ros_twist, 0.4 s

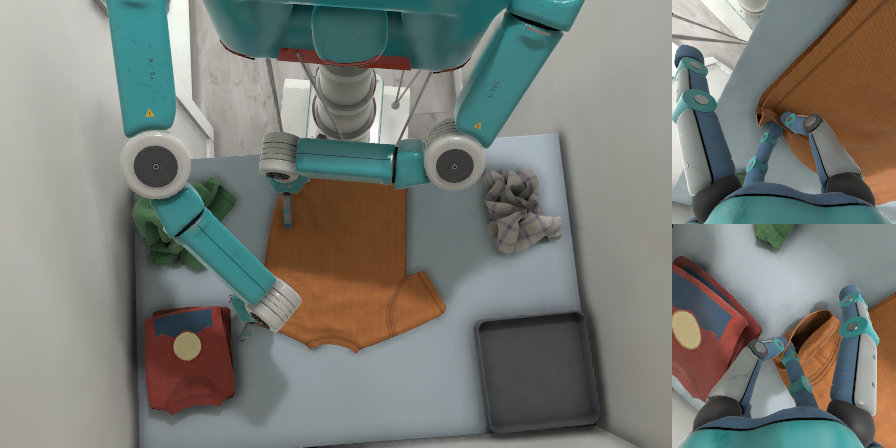R 522 -163 839, 0 -38 -93, 0 93 -38, 0, tips 0 -3 123, 76 0 122, 0 3 127, -75 0 122. L 273 -95 814, 0 1 -100, -2 100 0, 0, tips 0 4 123, 92 0 112, 0 -9 123, -92 0 112. Base. Camera 500 17 1932, -13 -1 -99, -8 100 0

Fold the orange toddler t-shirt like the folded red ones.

right_twist: {linear: {x: -0.004, y: 0.005, z: 0.011}, angular: {x: 0.02, y: 0.00, z: 0.00}}
right_gripper: {position: 0.000}
right_thumb: {thumb_x: 0.000, thumb_y: 0.000, thumb_z: 0.000}
right_index: {index_x: 0.000, index_y: 0.000, index_z: 0.000}
right_middle: {middle_x: 0.000, middle_y: 0.000, middle_z: 0.000}
right_ring: {ring_x: 0.000, ring_y: 0.000, ring_z: 0.000}
left_twist: {linear: {x: 0.002, y: 0.003, z: 0.009}, angular: {x: -0.01, y: 0.00, z: 0.00}}
left_gripper: {position: 0.000}
left_thumb: {thumb_x: 0.000, thumb_y: 0.000, thumb_z: 0.000}
left_index: {index_x: -0.017, index_y: 0.000, index_z: 0.013}
left_middle: {middle_x: 0.000, middle_y: 0.000, middle_z: 0.000}
left_ring: {ring_x: 0.017, ring_y: 0.000, ring_z: 0.013}
cmd_vel: {linear: {x: 0.000, y: 0.000}, angular: {z: 0.000}}
